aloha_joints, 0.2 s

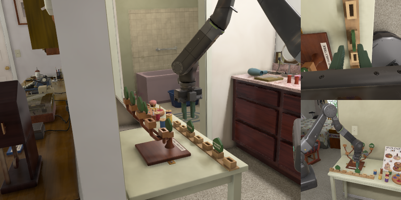R joints 2 49 87 0 44 -139, 564 -78 103, 0 0 -100, -68 -74 0, 27. Torso joints 430. Base. Camera 220 863 448, 47 -84 -26, -88 -47 -7
[0.027, 0.858, 1.521, 0.004, 0.762, -2.428, 0.24, 0.430, 0.000, 0.000, 0.000]

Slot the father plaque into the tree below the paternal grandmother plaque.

[0.035, 0.884, 1.529, 0.005, 0.729, -2.436, 0.24, 0.430, 0.000, 0.000, 0.000]
